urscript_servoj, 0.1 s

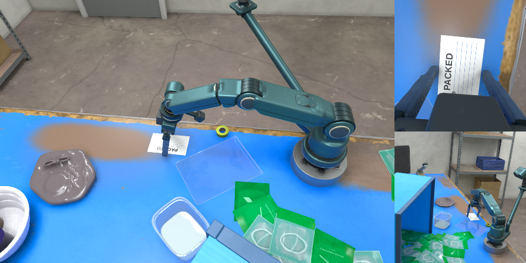R joints 37 64 46 -1 57 3, 340 -308 14, 18 -14 -97, -63 -78 0, 80. Camera 480 245 760, -25 -57 -79, -87 49 -7
servoj([0.6433, 1.1194, 0.7988, -0.0103, 0.9941, 0.0437])
rq_move(1)

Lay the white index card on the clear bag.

servoj([0.6433, 1.1228, 0.8020, -0.0103, 0.9874, 0.0437])
rq_move(20)
